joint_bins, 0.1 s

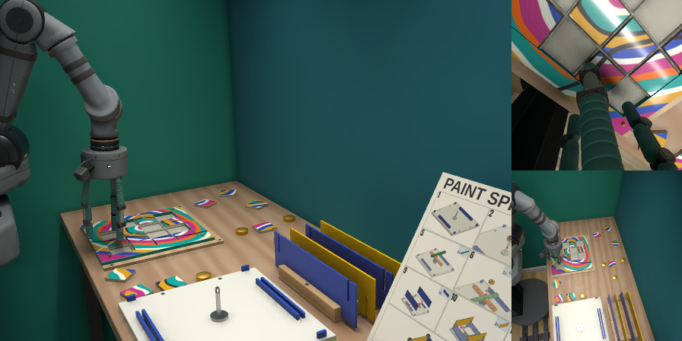R joints -52 69 12 141 -12 37 -111, 354 59 49, -8 0 -100, 99 -6 -8, 68. Torso joints 682. Base. Camera 138 -1195 522, 42 87 -27, 89 -45 -5

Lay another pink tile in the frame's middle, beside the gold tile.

128 146 128 121 127 135 130 135 129 128 128 128
